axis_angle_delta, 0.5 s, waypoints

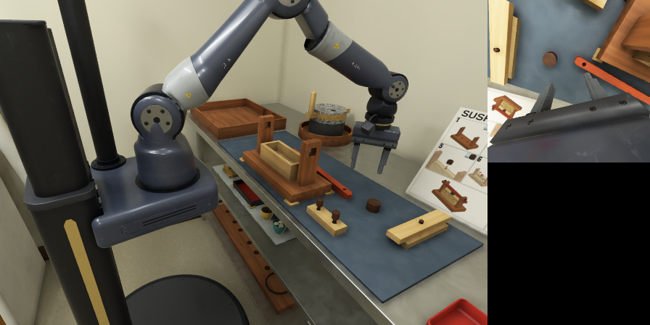R 557 -238 120, 0 0 -100, -55 83 0, 60. Base. Camera -109 -616 471, 49 74 -46, 84 -54 2

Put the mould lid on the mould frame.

position: 0.0 -15.0 -1.6; rotation: 0.00 0.00 -1.00 34.5
base: 0.0 0.0 0.0
